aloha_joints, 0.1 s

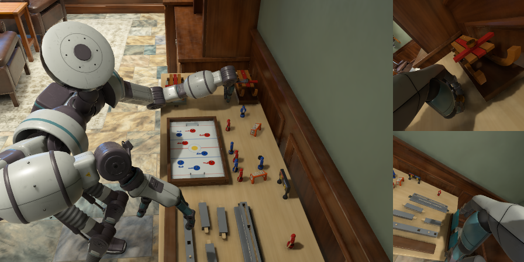R joints 56 111 -3 131 94 -63 42, 542 -408 348, 0 1 -100, 100 0 0, 119, tips 21 -14 152, 30 130 154, 6 130 155. L joints 54 48 6 89 6 -112 78, 645 742 27, 0 0 -100, 17 -99 0, 15, tips 22 -39 153, 34 -76 155, 8 -72 154. Torso joints 347. Base. Camera 712 -963 1127, -12 77 -63, 99 16 2
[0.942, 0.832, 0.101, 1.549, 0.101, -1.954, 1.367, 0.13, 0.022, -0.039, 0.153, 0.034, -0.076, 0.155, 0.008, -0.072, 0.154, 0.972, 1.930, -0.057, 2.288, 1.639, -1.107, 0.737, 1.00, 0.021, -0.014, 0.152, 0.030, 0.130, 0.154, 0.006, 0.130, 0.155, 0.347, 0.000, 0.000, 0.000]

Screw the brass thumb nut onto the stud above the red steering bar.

[0.955, 0.787, 0.137, 1.535, 0.026, -1.951, 1.313, 0.01, 0.023, -0.051, 0.150, 0.032, -0.069, 0.153, 0.009, -0.068, 0.152, 0.945, 1.935, -0.032, 2.286, 1.639, -1.105, 0.743, 1.00, 0.021, -0.014, 0.152, 0.030, 0.130, 0.154, 0.006, 0.130, 0.155, 0.347, 0.000, 0.001, 0.003]
